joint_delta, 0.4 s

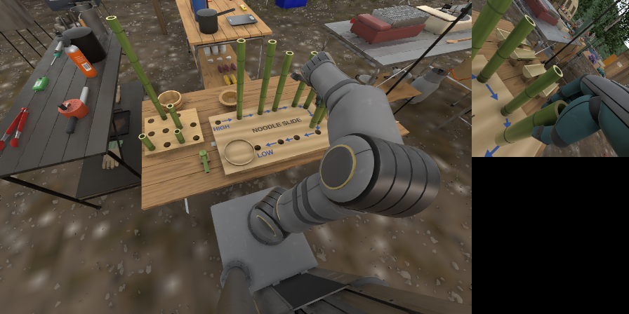R joints -25 -13 -52 113 -58 53 74, 360 -302 205, 4 -18 -98, 24 -95 18, 21, tips 12 22 104, 17 55 106, 4 56 105. Torso joints 356. Base. Head -17 59. Camera 4 138 593, 50 -15 -85, -29 -96 0

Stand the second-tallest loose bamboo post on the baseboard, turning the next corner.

R528631431478548431551485t502518495i499487496m500496498 B500500500 E501500
